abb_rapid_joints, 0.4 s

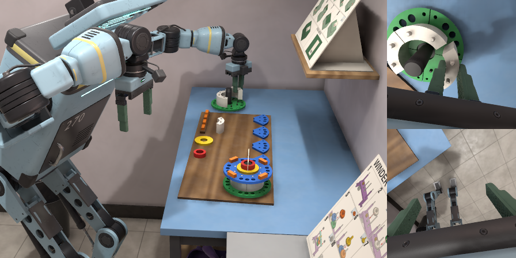R joints 152 42 -90 113 -60 100 -107, 410 -175 313, 0 0 -100, 0 -100 0, 110. L joints 101 88 -78 56 93 -84 119, 356 771 68, 0 0 -100, 49 87 0, 20. Torso joints 364. Base. Camera 1046 -1215 841, -38 83 -42, 91 41 0
T_ROB_R: MoveAbsJ [151.9,42.5,-90.4,113.0,-60.0,99.8,-107.0], vmax, fine, tool0;
T_ROB_R: g_MoveTo 110.0;
T_ROB_L: MoveAbsJ [101.3,88.0,-78.1,56.2,93.4,-83.7,118.9], vmax, fine, tool0;
T_ROB_L: g_MoveTo 19.6;
Set_torso [364.0];
Set_base [0.0,0.0,0.0];

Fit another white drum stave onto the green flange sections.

T_ROB_L: MoveAbsJ [100.2,89.3,-78.6,59.6,94.1,-82.9,120.0], vmax, fine, tool0;
T_ROB_L: g_MoveTo 11.6;
Set_base [0.0,0.1,0.0];
